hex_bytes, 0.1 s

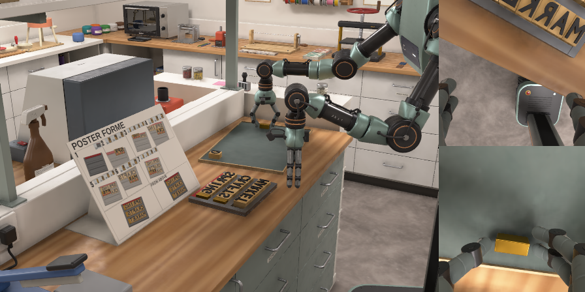R 192 727 2166, 0 100 0, -99 0 16, 48, tips 0 -33 145, 12 32 147, -12 32 147. L 220 653 1482, 0 100 0, 9 0 100, 126, tips 0 75 145, 12 -74 147, -12 -74 147. Base. Camera 760, 0 36 93, 100 0 0

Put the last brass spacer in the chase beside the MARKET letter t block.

7FB803811800800800A858008407FF8007BC8008007BC800800800800800800800000800800800800800800800800800800800800
